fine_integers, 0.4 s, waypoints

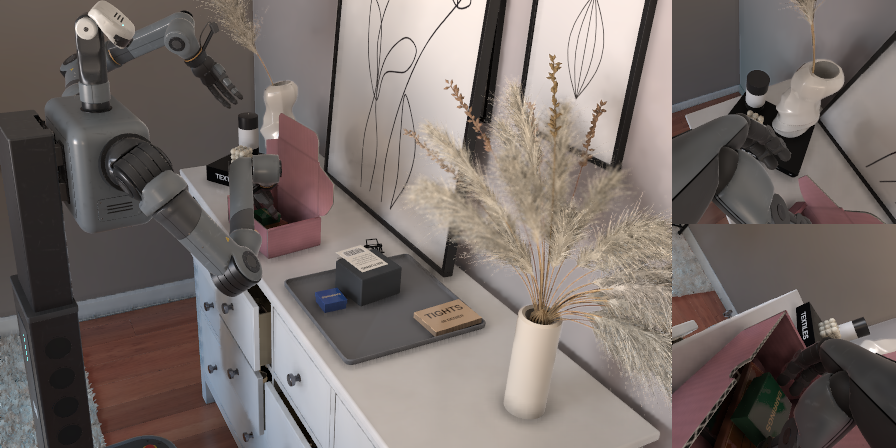R 533 43 1027, 40 9 -91, -4 100 8, 59, tips 17 7 124, 27 83 125, 6 82 125, -15 76 121. L 533 229 1306, 44 -62 -65, -40 -78 48, 63, tips 17 -6 124, 27 -85 125, 6 -86 125, -16 -86 121. Base. Camera -302 -1630 1922, 48 75 -45, 85 -53 3
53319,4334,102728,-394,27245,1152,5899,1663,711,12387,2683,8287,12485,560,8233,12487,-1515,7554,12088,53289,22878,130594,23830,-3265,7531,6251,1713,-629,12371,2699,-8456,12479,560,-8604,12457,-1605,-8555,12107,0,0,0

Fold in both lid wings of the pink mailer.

53642,2688,108148,-849,26032,1105,7095,1660,336,12392,2777,9026,12485,560,9037,12488,-1642,9059,12099,54794,23112,126492,22078,2812,6791,3416,1716,-2263,12379,2569,-7134,12484,560,-7362,12464,-1537,-7312,12114,-5,-1,5
